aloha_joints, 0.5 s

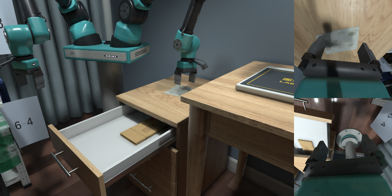R joints -24 60 107 -42 28 64, 585 20 751, 0 0 -100, 0 -100 0, 94. L joints 69 38 140 3 -16 -14, 102 539 669, 10 -6 -99, 85 -52 11, 94. Camera 1087 784 1011, -83 -39 -40, -42 91 -3
[1.212, 0.668, 2.444, 0.045, -0.280, -0.248, 1.00, -0.414, 1.049, 1.868, -0.739, 0.484, 1.117, 1.00]

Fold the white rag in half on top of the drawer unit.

[1.311, 0.673, 2.507, 0.226, -0.383, -0.345, 1.00, -0.414, 1.049, 1.868, -0.741, 0.484, 1.118, 1.00]
